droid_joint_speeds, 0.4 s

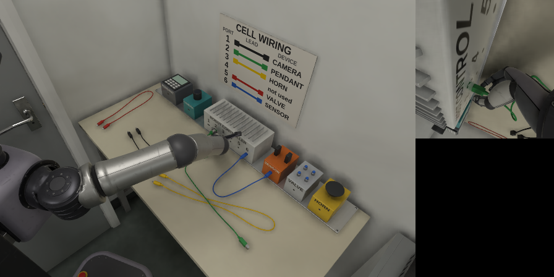R joints 98 46 26 62 39 -28 71, 647 -319 48, 87 50 -5, -6 1 -100, 11, tips 12 22 104, 13 57 105, 6 36 61, -8 34 55. Torso joints 769. Base. Camera -157 -594 905, 65 24 -72, 34 -94 -1

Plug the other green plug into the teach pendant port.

[0.42, 0.17, -0.28, 0.46, -0.16, 0.22, -0.02, 0.86, 0.000, 0.000, 0.000, 0.000, 0.000, 0.000, 0.000, 0.002, 0.003, 0.000, 0.000, 0.000, 0.000, 0.000, 0.000, 0.000]
